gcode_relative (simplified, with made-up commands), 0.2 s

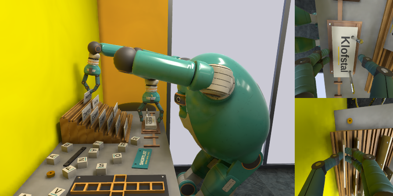R 623 -216 175, 17 -1 -99, -98 5 -17, 0, tips 0 -8 145, 12 8 146, -12 8 147. L 294 -68 46, 3 3 -100, 100 -6 3, 72, tips 0 46 146, 12 -44 147, -12 -43 147. Base. Camera 367 946 414, -5 -97 -24, -100 6 -1

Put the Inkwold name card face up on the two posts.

T1 G91 G1 X-18.0 Y6.5 Z30.5 A1.0 B3.7 C-0.4 S0.0
T2 G91 G1 X0.1 Y-0.1 Z1.9 A0.0 B0.0 C0.0 S77.2
T2 M100 (thumb) 0.0 -1.4 -0.6
T2 M100 (index) 0.0 2.1 0.0
